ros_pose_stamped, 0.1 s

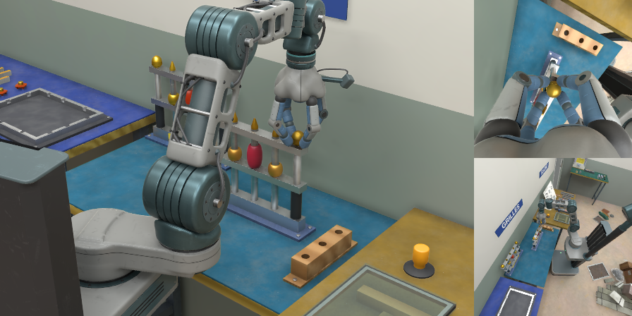R 496 -201 1037, 0 0 -100, -81 59 0, 26, tips 0 -22 158, 23 0 158, 0 23 157, -23 0 157. Base. Camera -829 -721 1709, 80 40 -45, 45 -90 -1
pose: {position: {x: 0.4957, y: -0.2009, z: 1.0369}, orientation: {x: 0.452, y: -0.892, z: -0.001, w: 0.001}}
gripper: {position: 0.0256}
thumb: {thumb_x: 0.0000, thumb_y: -0.0216, thumb_z: 0.1576}
index: {index_x: 0.0230, index_y: 0.0000, index_z: 0.1579}
middle: {middle_x: 0.0000, middle_y: 0.0231, middle_z: 0.1575}
ring: {ring_x: -0.0226, ring_y: 0.0000, ring_z: 0.1572}
base: {forward: 0.0000, left: 0.0000, turn_left: 0.000}

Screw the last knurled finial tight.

pose: {position: {x: 0.4957, y: -0.2010, z: 1.0368}, orientation: {x: 0.232, y: -0.973, z: -0.002, w: 0.001}}
gripper: {position: 0.0097}
thumb: {thumb_x: 0.0000, thumb_y: -0.0226, thumb_z: 0.1576}
index: {index_x: 0.0244, index_y: 0.0000, index_z: 0.1576}
middle: {middle_x: 0.0000, middle_y: 0.0241, middle_z: 0.1575}
ring: {ring_x: -0.0186, ring_y: 0.0000, ring_z: 0.1572}
base: {forward: 0.0001, left: 0.0000, turn_left: 0.000}
